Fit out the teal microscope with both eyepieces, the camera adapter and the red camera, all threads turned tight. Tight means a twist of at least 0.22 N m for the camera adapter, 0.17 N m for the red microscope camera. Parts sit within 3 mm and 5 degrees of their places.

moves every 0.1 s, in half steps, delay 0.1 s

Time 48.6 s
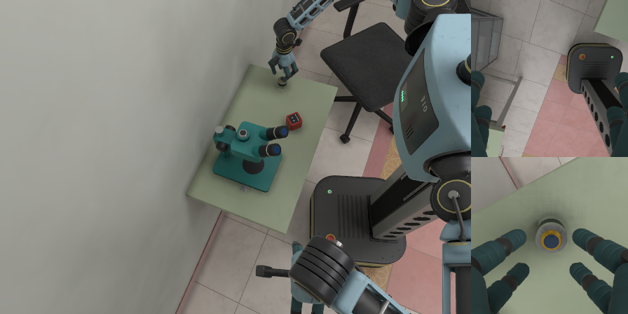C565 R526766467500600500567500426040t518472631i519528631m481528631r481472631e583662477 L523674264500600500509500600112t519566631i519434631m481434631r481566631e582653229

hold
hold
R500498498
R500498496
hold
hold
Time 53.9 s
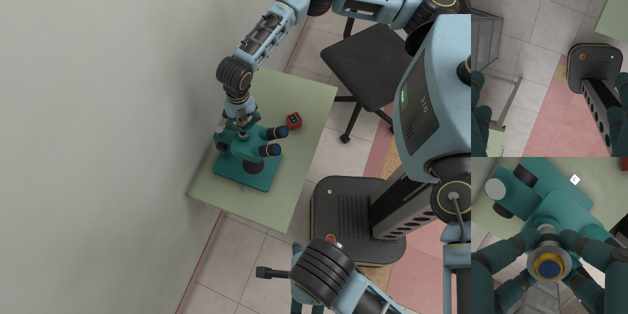C565 R488712375501600500596499530014t519485629i519516629m481514629r481485629e541646430 L523674263500600500509500600112t519566631i519434631m481434631r481566631e582652229

R502520502
hold
hold
Rt499512495i501477489m501480491r501521490
Ri501477489m501480491r501521490
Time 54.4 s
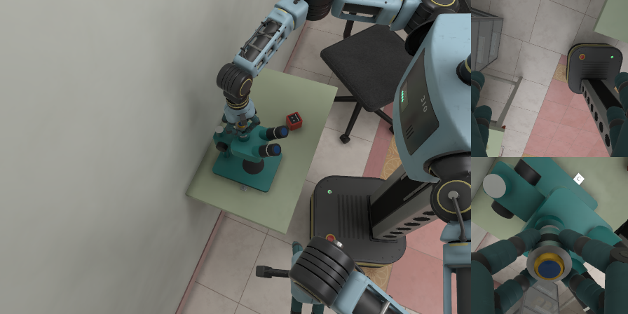C565 R488713375500600500596500530014t519485629i519516629m481514629r481485629e541647430 L523674264500600500509500600112t519566631i519434631m481434631r481566631e582652229

Ri501478489m501480491r501521490
Ri501478489m501480490r501521490
R504498506i501478489m501480490r501521490
Ri501478489m502480490r502521490
Ri502478489m502480490r502521490
Ri502478489m502480490r502521490
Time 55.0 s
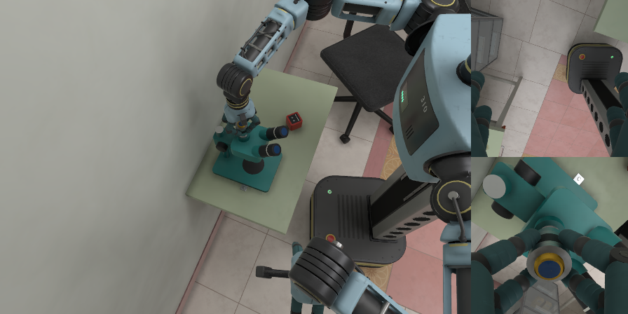C565 R488713376500600500596500530014t519485629i519516629m481514629r481485629e541647431 L523674264500600500509500600112t519566631i519434631m481434631r481566631e582652229

Ri502478489m502480490r502521490
Ri502478489m502480490r502521490
Ri502478489m502480490r502521490
R504502502498500500500i502478489m502480490r502521490
R504506500498500498500i502477489m502480490r502521490
R504512500i502477489m502480490r502521490
R504516500498500498500t498512495i502477489m502480490r502521490
R504516502i502478489m502480490r502521490
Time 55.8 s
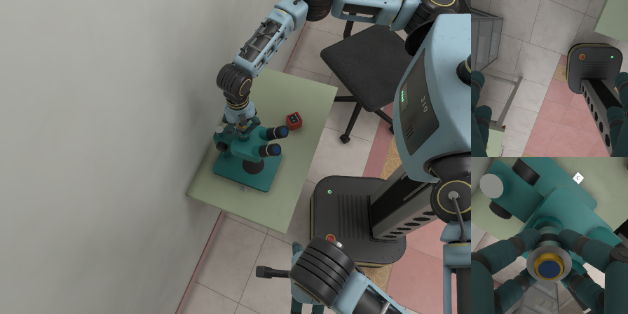C565 R489715375501600499596499530014t519485629i519515629m481514629r481485629e541649430 L523674264500600500509500600112t519566631i519434631m481434631r481566631e582652229

R504516502i502478489m502480490r502521490
R502512502i502478489m502480490r502521490
R502510502i502478489m502480490r502521490
R502506502500502500500i502478489m502480490r502521490
R504502502500506500500t499513495i502478489m502480490r502521490
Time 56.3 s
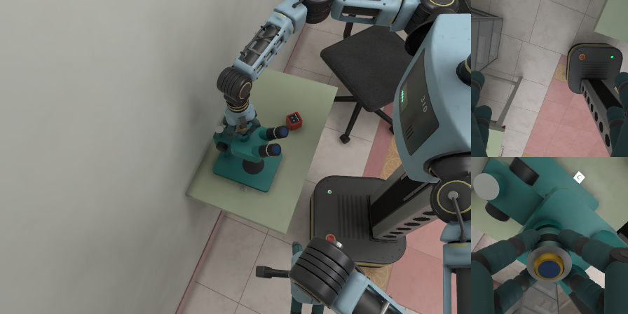C565 R488718375501600499596499529015t519484629i519515629m481514629r481485629e541650430 L523674264500600500509500600112t519566631i519434631m481434631r481566631e582652229

R504502502500520500500i502478489m502480490r502521490
R504502502500540500500i502478489m502480490r502521490
R504502502500568500500i502478489m502480490r502521490e500494498
R504502502500596500500i502478489m502480490r502521490
R504502502500618500500i502478489m502480490r502521490
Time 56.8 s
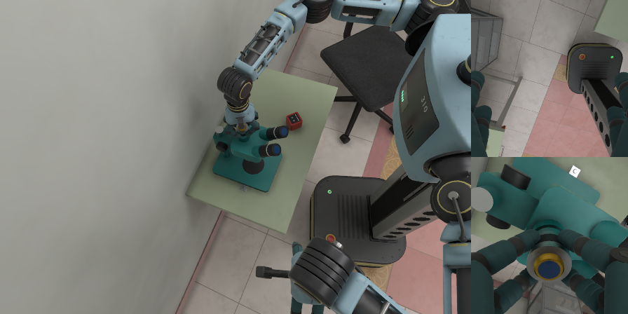C565 R488718375501600499599499489014t519484629i519515629m481514629r481485629e541649430 L523674264500600500509500600112t519566631i519434631m481434631r481566631e582652229

R504502502500632500500i502478489m502480490r502521490e500494498
R502502502500636500500i502478489m502480490r502521490
R504502502500636500500i502478489m502480490r502521490
R504502502500636500500i502478489m502480490r502521490e500490496
R504502502498636500500i502478489m502480490r502521490
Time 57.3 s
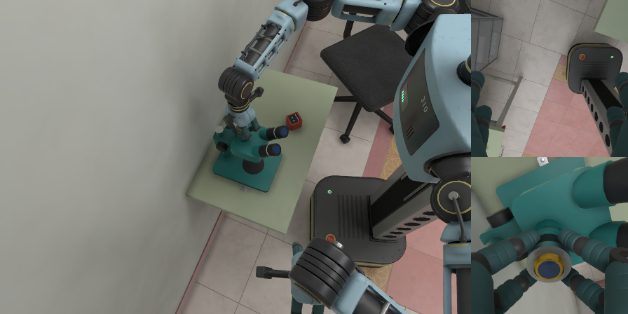C565 R488718375499600499549499413014t519484629i519515629m481514629r481485629e541648431 L523674264500600500509500600112t519566631i519434631m481434631r481566631e582652229

R504502502500638500500i502478489m502480490r502521490
R504502502500638500500i502478489m502480490r502521490e500490494
R504502502500622500500i502478489m502480490r502521490
R504502502500594500500i502478489m502480490r502521490
R504502502500568500500i502478489m502480490r502521490
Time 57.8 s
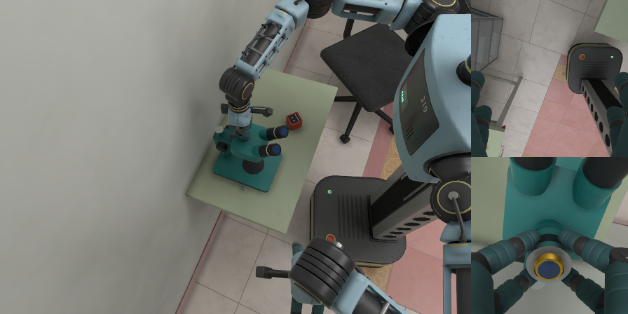C565 R488718375498600500472499404014t519484629i519515629m481514629r481485629e541646430 L523674264500600500509500600112t519566631i519434631m481434631r481566631e582652229

R504502502500552500500i502478489m502480490r502521490
R504502502500546502500i502478489m502480490r502521490
R504502502500546502500i502478489m502480490r502521490
R504502502500562500500i502478489m502480490r502521490e500494494
R504502502500588500500i502478489m502480490r502521490
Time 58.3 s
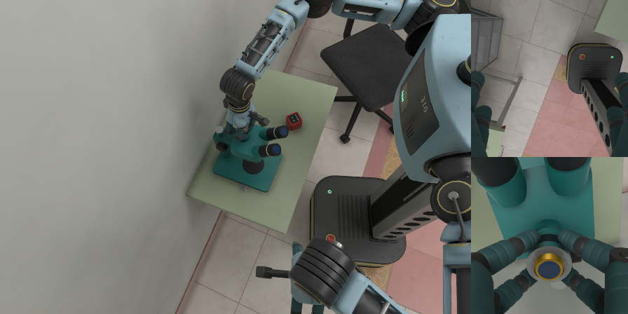C565 R488718375498600500435499424014t519484629i519515629m481514629r481485629e541645430 L523674264500600500509500600112t519566631i519434631m481434631r481566631e582652229

R504500502500614500500i502478489m502480490r502521490
R504500502500630500500i502478489m502480490r502521490e499490488
R504500502500636500500i502478489m502480490r502521490
R506500502500636502500i502478489m502480490r502521490
R506500502500634502500i502478489m502480490r502521490e498490490
